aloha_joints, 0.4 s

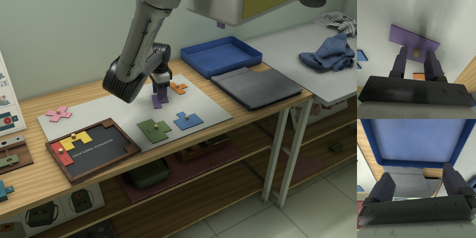R joints -5 51 -11 116 48 -93 26, 351 -400 211, 0 0 -100, 0 -100 0, 94. L joints 18 16 -66 90 23 -84 130, 329 33 46, 0 0 -100, 93 -38 0, 36. Torso joints 550. Base. Camera -581 831 826, 57 -56 -60, -70 -71 1
[0.317, 0.277, -1.146, 1.571, 0.402, -1.460, 2.263, 0.38, -0.095, 0.897, -0.188, 2.017, 0.843, -1.623, 0.458, 1.00, 0.550, 0.000, 0.000, 0.000]

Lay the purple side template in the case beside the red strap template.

[0.310, 0.264, -1.148, 1.520, 0.392, -1.420, 2.250, 0.24, -0.095, 0.897, -0.188, 2.016, 0.843, -1.623, 0.458, 1.00, 0.550, 0.000, 0.000, 0.000]
